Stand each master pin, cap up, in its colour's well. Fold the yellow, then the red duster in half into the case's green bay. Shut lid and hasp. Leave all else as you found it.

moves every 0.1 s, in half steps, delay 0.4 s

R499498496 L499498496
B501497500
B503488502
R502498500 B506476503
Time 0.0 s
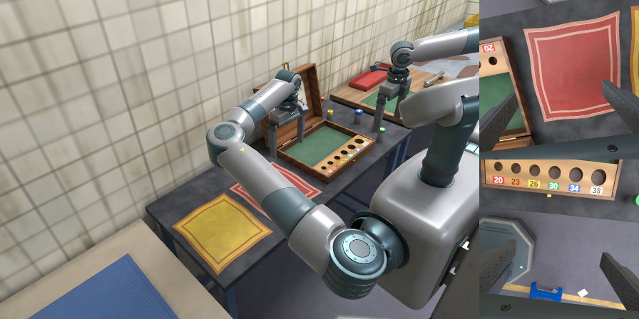C538 R627681519500600500577500564128e705596490 L532690502500600500423500436128e483633432

B510464504
B513455505
B514449507
B515445507
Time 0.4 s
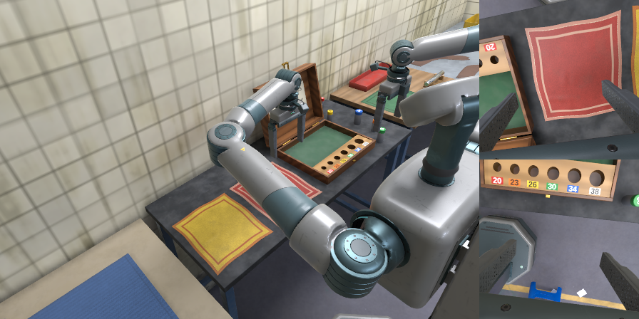C538 R627680520500600500577500564128e706596492 L532690503500600500423500436128e485633434

B516444507
B515445507
B514449507
B512455506
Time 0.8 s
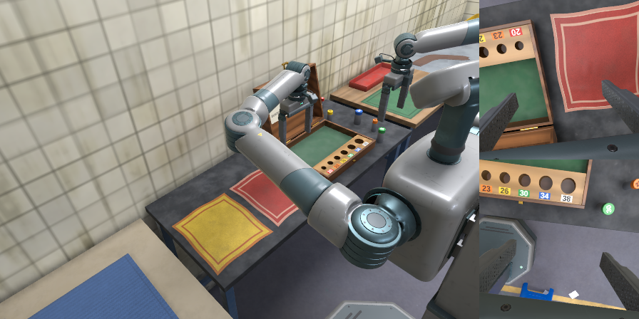C538 R636681537500600499576500565128e715597509 L542690518500600500424500435128e495633448

B510464504
B507474503
B504485502
hold
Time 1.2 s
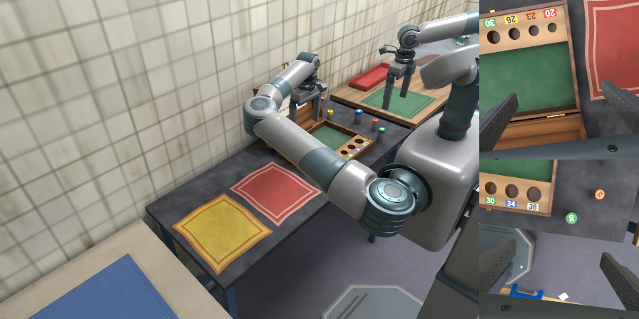C538 R648681560500600499574501567128e727596532 L554690539500600500426500433128e507633466

hold
hold
hold
L505500503
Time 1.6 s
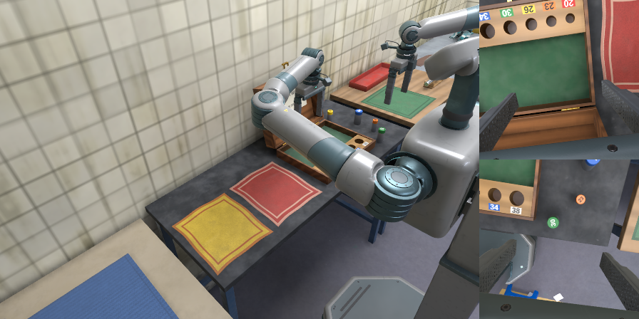C538 R653681569500600499574501567128e732596544 L559690547500600499426500432128e513633475

hold
hold
hold
hold
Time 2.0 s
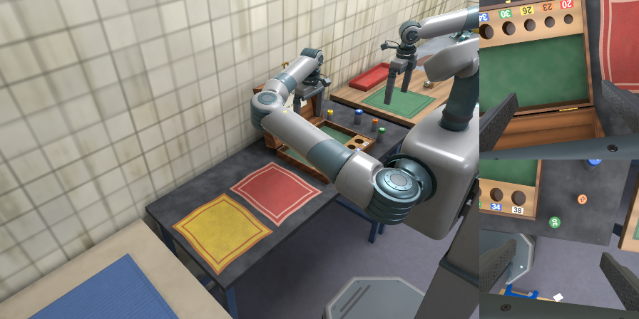C538 R652680568500600500574500568128e732596544 L558690546500600500426500432128e514633475

hold
hold
L485500468500512500460
L467504440500524500460
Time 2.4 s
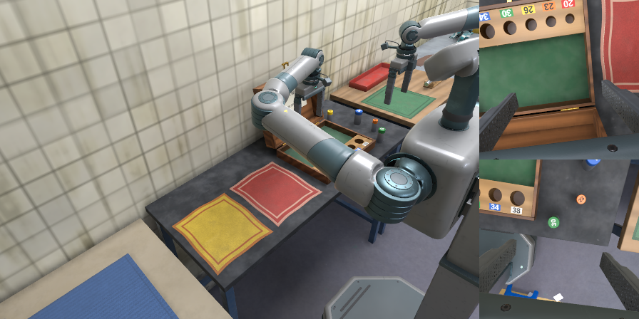C538 R653681569500600500574500567128e732596544 L558690547500600500426500432128e514633475

L448506409500536500460
L438506393500542500460
L434508385500546500460
L436508383500546498490e419514401
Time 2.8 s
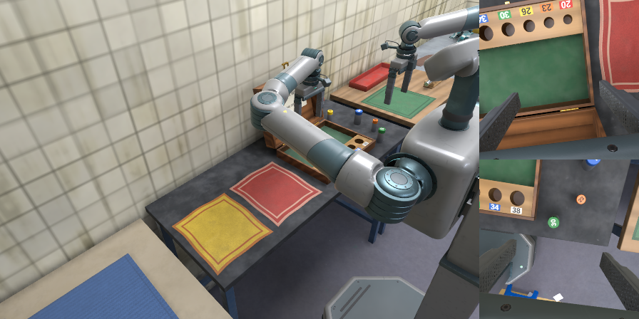C538 R653681569500600499574500567128e732596544 L558690546500600500425500434121e513633474

L436510381498548498500
L436508381498548500500
L434510381498548500500
L434508381500548500500
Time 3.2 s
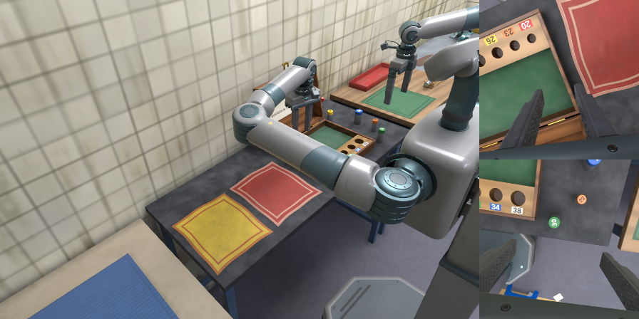C538 R652681569500600499574500568128e732596544 L547692528500600501411500455046e500636462

L434508381498548500500
L434508381498548500500
L434510381498548500500
L436510381498548500500
